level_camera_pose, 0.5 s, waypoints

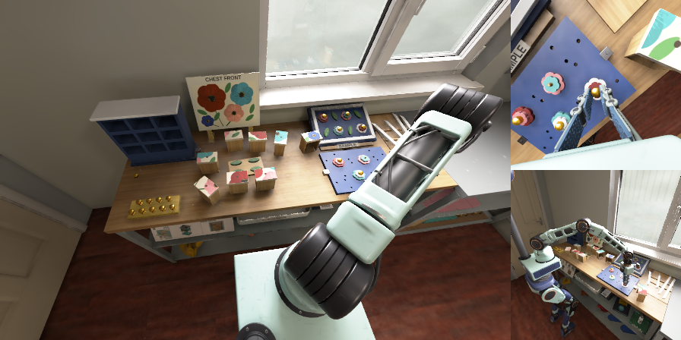R 610 674 508, 4 99 10, 93 0 -38, 19. Base. Head -8 54. Camera 740, 0 81 59, 100 0 0
R653669377504599510593500462019 B500500500 E500500

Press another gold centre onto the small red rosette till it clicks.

R652673377504599510593500462010
